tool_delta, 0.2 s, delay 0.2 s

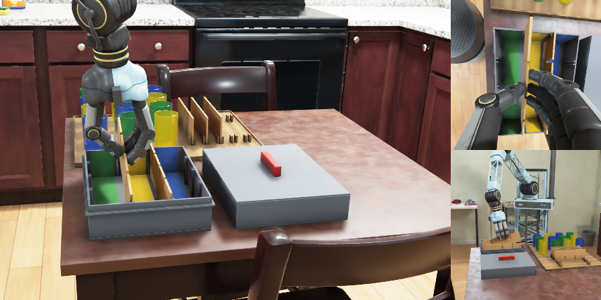R -182 372 1056, 5 97 23, 97 -10 22, 0, tips 0 -12 175, 30 11 178, 0 10 178, -30 10 178. Camera 1247, 1 33 94, 100 -3 0

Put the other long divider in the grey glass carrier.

R504502484500489499500t500513494i500493497m500493497r500494497
